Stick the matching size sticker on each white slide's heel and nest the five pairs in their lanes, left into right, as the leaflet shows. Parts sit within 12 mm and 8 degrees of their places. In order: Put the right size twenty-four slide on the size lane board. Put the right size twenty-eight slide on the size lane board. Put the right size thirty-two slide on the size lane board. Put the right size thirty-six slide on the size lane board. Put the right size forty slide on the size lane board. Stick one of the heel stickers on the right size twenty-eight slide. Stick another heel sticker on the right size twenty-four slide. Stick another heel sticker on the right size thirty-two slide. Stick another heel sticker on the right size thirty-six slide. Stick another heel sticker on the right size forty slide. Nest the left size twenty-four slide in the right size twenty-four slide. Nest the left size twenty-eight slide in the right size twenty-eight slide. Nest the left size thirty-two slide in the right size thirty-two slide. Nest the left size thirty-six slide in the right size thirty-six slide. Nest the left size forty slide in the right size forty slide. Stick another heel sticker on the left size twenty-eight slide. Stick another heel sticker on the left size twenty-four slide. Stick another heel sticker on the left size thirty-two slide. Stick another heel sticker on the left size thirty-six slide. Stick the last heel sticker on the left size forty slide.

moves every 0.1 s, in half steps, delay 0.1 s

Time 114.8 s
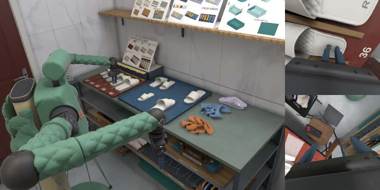C529 R501693450500600500478500597110e399626378 L414752772496600497426495433018e298669743

hold
hold
hold
L498496498
L496486498500500500500
L492484492506500492500
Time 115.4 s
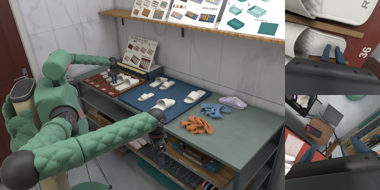C529 R501693450500600500478500597110e399626378 L414752772496600497426495433018e297669742

L485488485515500483535
L479492483519500479500
L483496485517500481538e453496475
L491498489509500489500e475504486
L498500496e496500498
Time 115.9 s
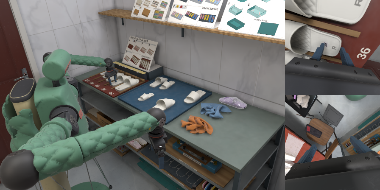C529 R501692449500600500478500597110e398625378 L410750769510599510427514433056e285667736

L500508500500500498500
L500516500
L498518498
L496518498
L496512498
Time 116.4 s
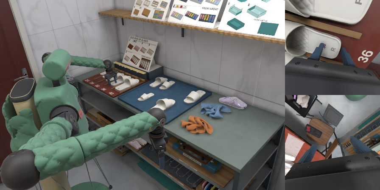C529 R501692450500600500477500597110e399625378 L411753769512599510427515433057e286666736

L498510500500500502500
L498510500
hold
hold
hold
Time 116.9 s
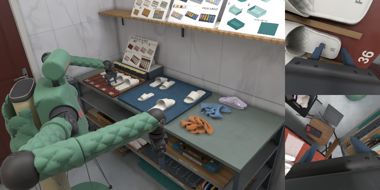C529 R501693449500600500477500597110e399625378 L411754769512599511427517434057e286666736

L496496500
L498478500498500502500
L498448500502500498500e488504493
L498418500506500492500e473502484
L500394508511500487500e467498480
L503390522515500483480e469500480
